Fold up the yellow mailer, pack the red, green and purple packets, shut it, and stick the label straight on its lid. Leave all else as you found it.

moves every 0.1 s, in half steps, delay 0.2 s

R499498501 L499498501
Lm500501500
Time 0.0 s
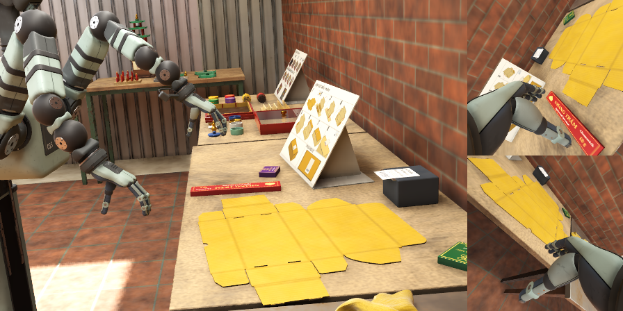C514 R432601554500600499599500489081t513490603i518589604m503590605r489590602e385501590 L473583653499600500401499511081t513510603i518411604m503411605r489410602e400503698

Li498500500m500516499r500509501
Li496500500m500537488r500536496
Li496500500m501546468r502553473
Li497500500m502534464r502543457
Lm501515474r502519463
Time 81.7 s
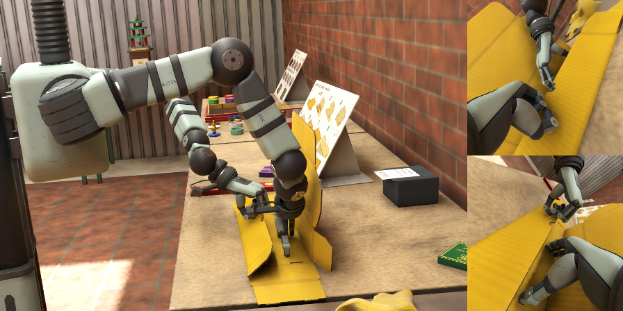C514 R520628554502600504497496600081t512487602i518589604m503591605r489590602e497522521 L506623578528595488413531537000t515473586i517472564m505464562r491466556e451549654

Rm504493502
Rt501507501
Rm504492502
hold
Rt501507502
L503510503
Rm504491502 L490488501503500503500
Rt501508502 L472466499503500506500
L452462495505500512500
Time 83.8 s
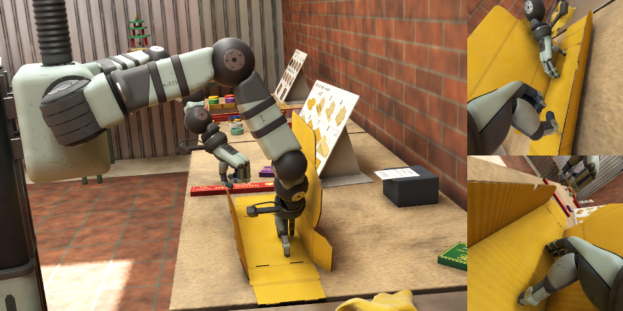C514 R520628554502600504497496600081t513487602i518589604m504590605r489590602e497522521 L494608596503600500415503552000t514476591i517472564m505464562r491466556e441530664

Rm502489502 L542512591509520513500
L544514590511520515500
L545514589512520513500e526502482
Rt499509502 L548516586512520511500
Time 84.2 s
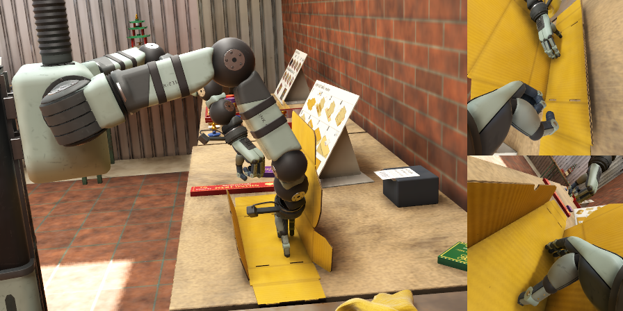C514 R520628554502600504497496600081t513486601i518589604m503590605r489590602e497522521 L503610617495600508425491565000t514476591i517472564m505464562r491466556e438528666

L550522585512520511500
L552522582512518511500
Rm503489502 L552518572511516506500
Rt499509502 L531510540508510503500
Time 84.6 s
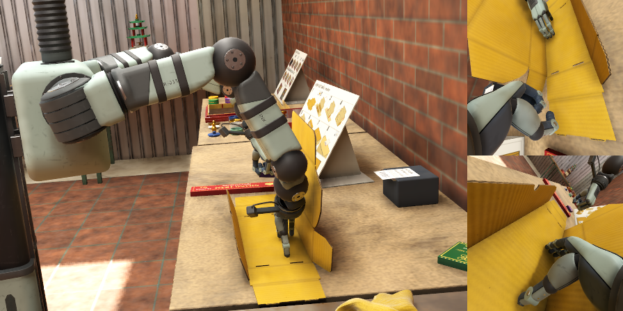C514 R520628554502600504497496600081t512486602i518589604m503590605r489590602e497521521 L513614637487598518437478575000t514476591i517472564m505464562r491466556e446529660

L511502512
hold
hold
hold
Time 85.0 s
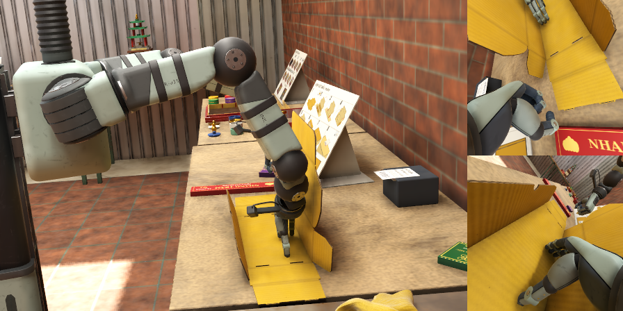C514 R520628554501600504497496600081t513486602i518589604m503590605r489590602e497521521 L519617647485596524445472578000t514476591i517472564m505464562r491466556e454532651

hold
Rt499510502 L503500497
L506502497
hold
hold
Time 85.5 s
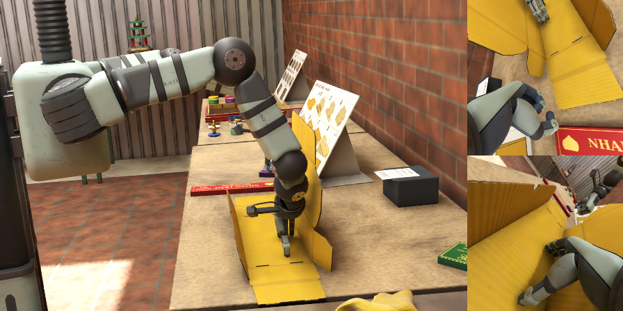C514 R520628554501600504497496600081t512486602i518589604m503590605r489590602e497521521 L520617648485596524444472578000t514476591i517472564m505464562r491466556e454532651

hold
Li500500501
Lt510495502i500496513m500500505r500501501
Rm503488502 Lt529481500i502472534m499492526r500500515
Lt538466490i505428529m498456542r498481538
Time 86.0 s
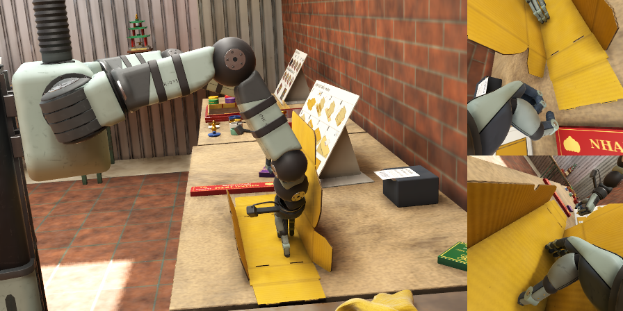C514 R520628554501600504497496600081t513487602i518589604m503590605r489590602e497521521 L520617647485596524444472578000t515476591i517472565m505464562r491466556e455532650

Lt530456478i505419506m498419524r495438539
Lt507454471i503441486m500421498r494416510
Lt494468478i501473482r496434487
Rm503487502 Lt488483488m500485489
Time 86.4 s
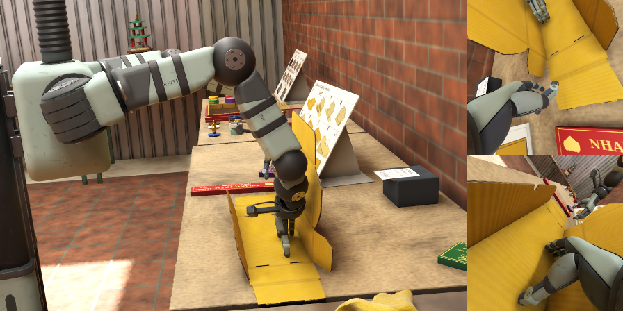C514 R520628554501600504497496600081t513487602i518589604m503590605r489590602e497521521 L520617647485596524444472578025t558438579i522396596m503403605r488428602e455532650

Rm503487503 Lt492494497i500496495m500494493r500491491
Lt496498500m500495495
Rt498510503 Lt498499500r500498498
Lt499500501m500499499
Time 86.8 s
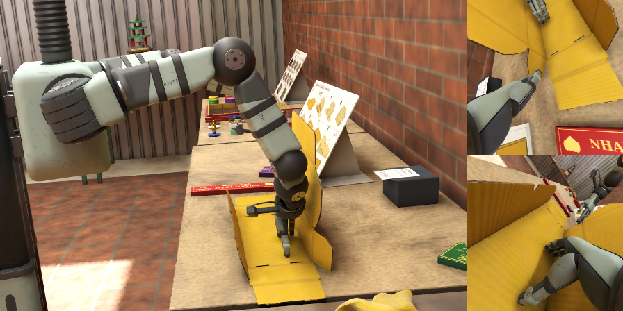C514 R520628554501600504497496600081t513487602i518589604m503590605r489590602e497521521 L520617647485596524444472578023t549413562i522381583m504375589r485380583e455532650

Lm500500499
Rt499511503
Rm503488502 Lm500500499
hold
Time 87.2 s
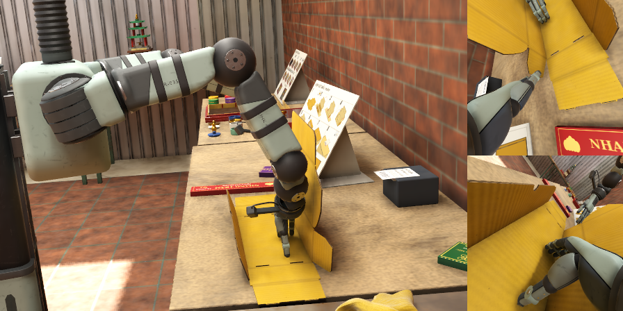C514 R520628555501600505497495600081t512486602i518589604m503589606r489590602e497521521 L520617647485596524444472578025t547413563i522380582m504371586r485378581e455532650

Lm500500501
hold
Rt498510502
hold
Rt498509502m503488502
hold
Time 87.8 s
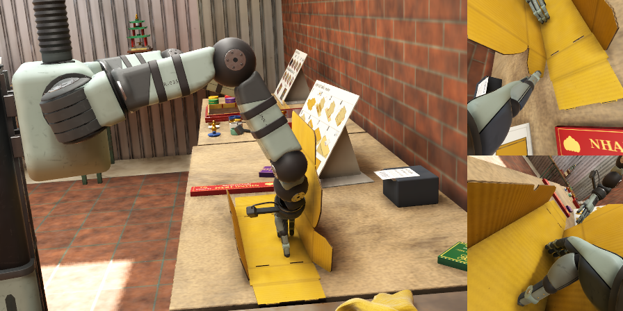C514 R520628554502600505497496600081t512486602i518589604m503590605r489590602e497521521 L520617647485596524444472578025t547413563i522380582m504371586r485378581e455532650

Rt498508501m503488502
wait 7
Rm503487502
hold
hold
hold
hold
Rt498509502e505520488
Re509518465
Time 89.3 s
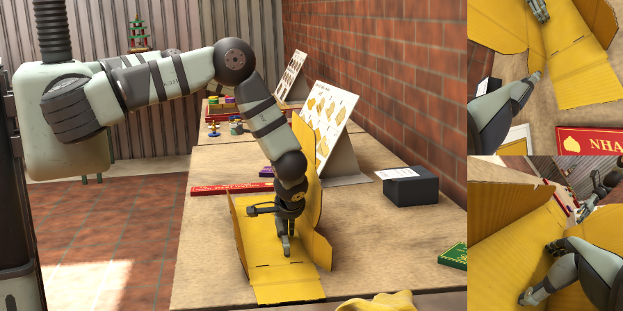C514 R520628554501600504497496600081t512486601i518589604m503590605r489590602e497521521 L520617647485596524444472578025t547413563i522380582m504371586r485378581e455532650

Re511518450
Re510518445
Re510524445
Rt499510503m503487502e509528444
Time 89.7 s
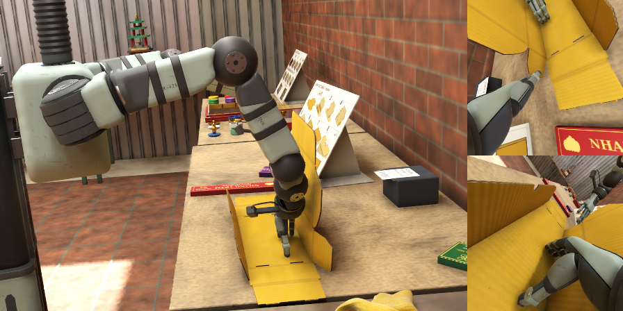C514 R520628554501600504497496600081t512486601i518589604m503589605r489590602e498521515 L520617647485596524444472578025t547413563i522380582m504371586r485378581e454532650

R490512492497500503500t498511503e503514449
R488474492496506504500
R485440498496514504500t500510502
R481432506496524501500t501500500m499502500
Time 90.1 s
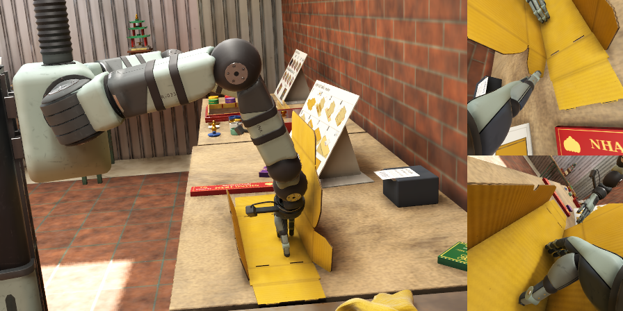C514 R519627554501600503499497600081t511490603i518589604m505585606r489590602e499521503 L520618647485596524444472578025t547413563i522380582m504371586r485378581e454533650

R477444505493530501500t502495499m499510498
R478456506493532501500t502494499m498511498
R481464506494534503500m498507499
R481468506494534503500t500498500
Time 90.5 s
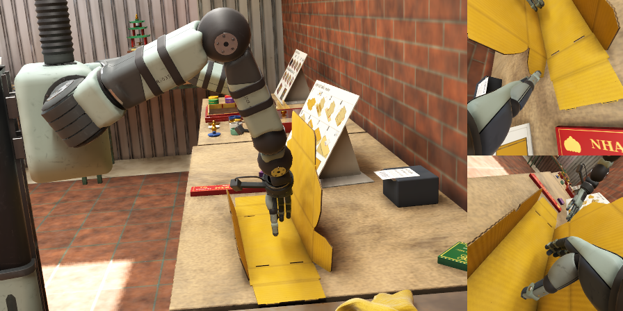C514 R516615554500600499518501598081t512493604i518589604m505585606r489590602e494507501 L520617647485596524444472578025t547413563i522380582m504371586r485378581e454532651

R480470505493534501500
R476476506494534503500
R471484507494536503500
R467492508496536504500
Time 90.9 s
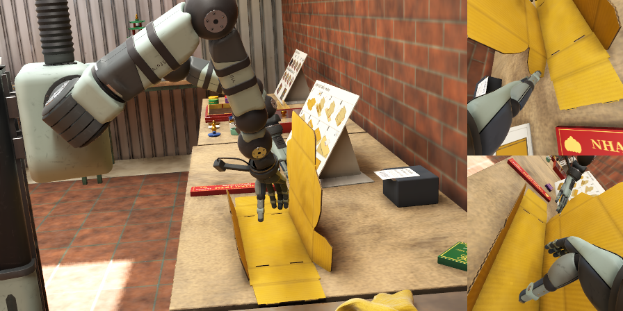C514 R511608556497600495543506590081t512490603i518589604m503589605r489590602e489498503 L521617647485596524444472578025t547413563i522380582m504371586r485378581e454532651

R467498508496534504500
R466502507496534504500
R464504508496536504500
R466504507497536503500
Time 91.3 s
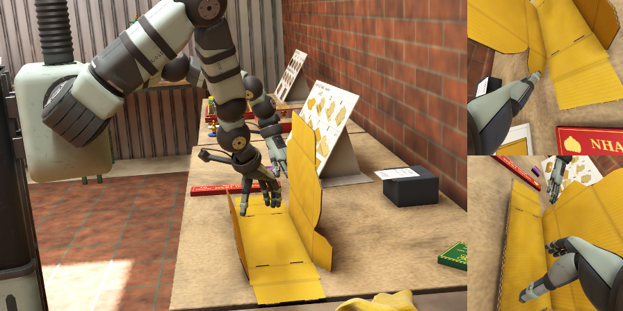C514 R505606557493599493565510575081t512490603i518589604m503589605r489590602e485493511 L520617647485596524444472578025t547413563i522380582m504371586r485378581e454532651

R466506507497534503500
R467512505497534503500
R473522503499536499500
R479538500500536494500e498538569
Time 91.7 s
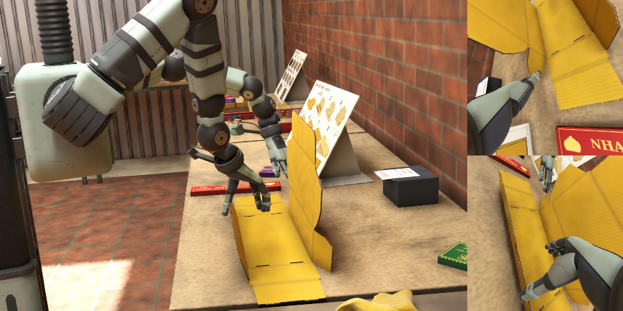C514 R497608559489599493582513555081t512490603i518589604m503589605r489590602e481490523 L520617647485596524444472578025t547413563i522380582m504371586r485378581e454532651

R485548498502536493500e514558560
R490554498503534492500e524574548
R492554497505528490500e528580537
R494548497503516494500e529572514
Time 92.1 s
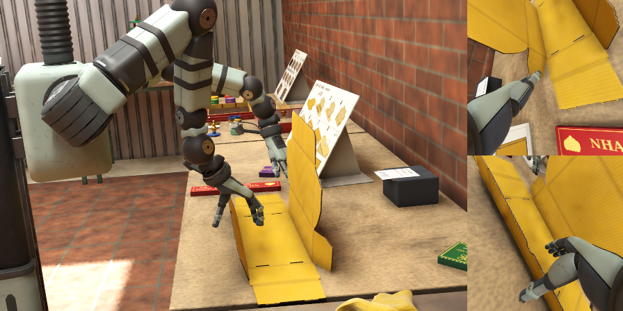C514 R493616559491600496595510531081t512490603i518589604m503589605r489590602e480498538 L520617648485596524444472578025t547413563i522380582m504371586r485378581e454532651

R496540498e532560493
R497538497e529554487
R500532497e517540495
R496526496m500502501e510526496
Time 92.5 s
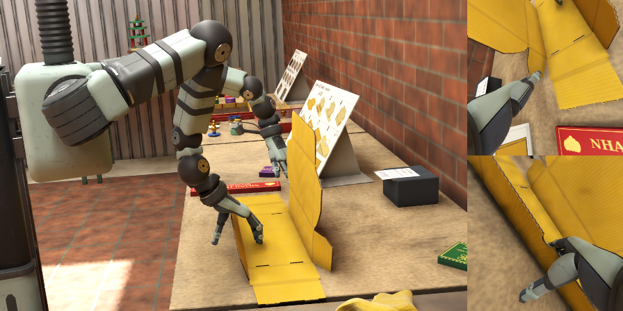C514 R493626560494600499597506522081t512490603i518589604m503589605r489590602e486513542 L520617648485596524444472578025t547413563i522380582m504371586r485378581e454532651

hold
Rm500502502
Rm500503503
R496520496t500502501i500493502m500494503r500497500
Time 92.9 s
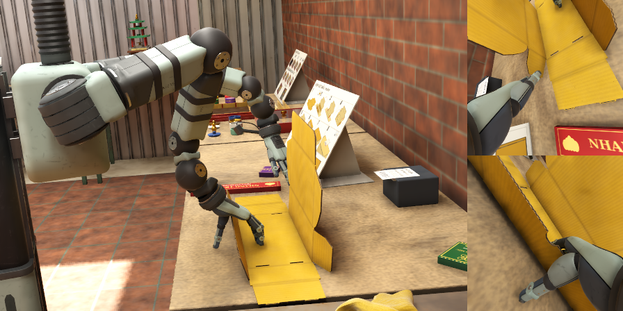C514 R493627560498600499598502522081t512490603i518589604m503588603r489590602e487517542 L520617648485596524444472578025t547413563i522380582m504371586r485378581e454533650

R500520497t500505501i500490501m500492502r500494500
R503520497i500492501m500493502 L501498499
R502520496t500502501i500497501m500497502r500495500
R503520494t501510503i500495502m500496502r500493500
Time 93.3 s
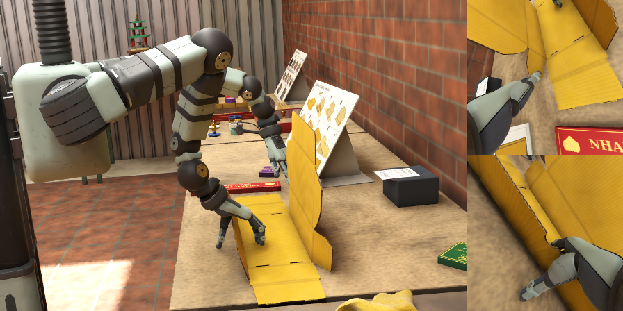C514 R494627560499600499598501522080t512491604i518584605m503584603r490587602e487517542 L520617647485596524444472578025t547413563i522380582m504371586r485378581e455533650

R504522496t501523503i500488502m500493501r500493500
R507522496t501535501i499482501m500490501
R507522493t501527499
R505522493t501516497i500486499m500494500r500497500
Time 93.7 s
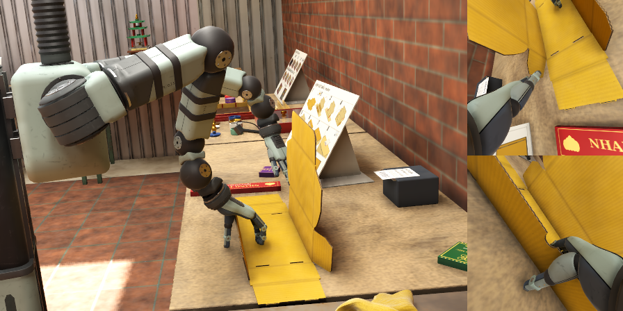C514 R496627560499600501598501522055t513509607i518576607m503576605r490578602e488516540 L520617647485596524444472578025t547413563i522380582m504371586r485378581e455533650

Rt502517490i500473494m500478497r500494500
Rt501510494i500478496m500481498r500491500
Rt500506496i499482497m500488499r500490500
Rt499503498i499485498m500499500r500489500
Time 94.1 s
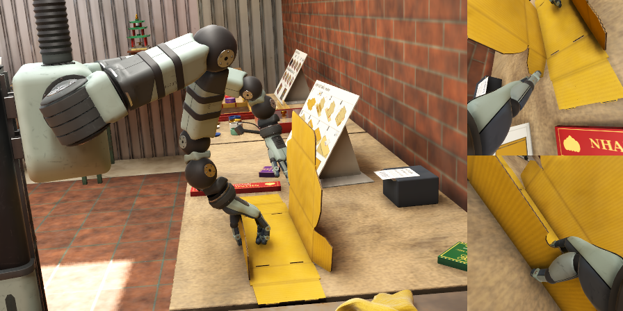C514 R499627561499600501598501522027t514523605i518568606m503558604r490573602e489516538 L520617648485596524444472578025t547413563i522380582m504371586r485378581e455533650

Rt499501499i499488499m500502501r500489500 L507508496
Rt499500499m500502501r500489500 L527530489500504500500
Rt499499500i500489499m500502501r500490500 L535544473500506500500
R486522491t499499500i500490499r500494500 L521536454500506500500
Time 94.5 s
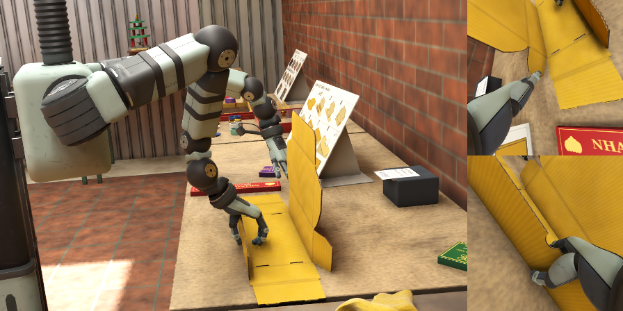C514 R499627561499600501598501522027t514520604i518567606m503553604r490559602e489516538 L522619647485596524444472578025t547413563i522380582m504371586r485378581e455533649

Rt499499500 L492520456500504500500
Ri499491500 L458504484500506500500
R483522493 L442496498499514499500i502499499
Rt500500501 L454496493500526500500
